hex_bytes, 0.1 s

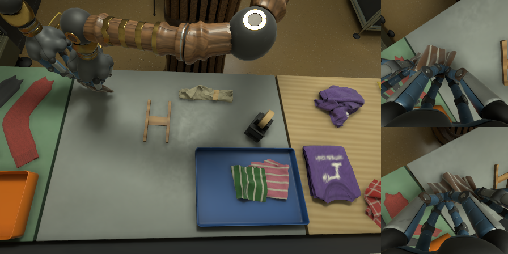R -406 671 487, 22 97 -10, 35 -17 -92, 5, tips 0 -11 179, 12 -3 177, 0 14 181, -12 1 180. L -307 668 444, -20 98 9, 92 16 37, 0, tips 0 8 181, 12 2 181, -1 -12 181, -12 1 180. Base. Camera 800, 6 93 37, 100 -7 0

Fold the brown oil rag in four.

8018057F9800800800FFF8008008008008008008008008008008008007FA7FF7FC800800800FFF800800800800800800800800800800800800800800800
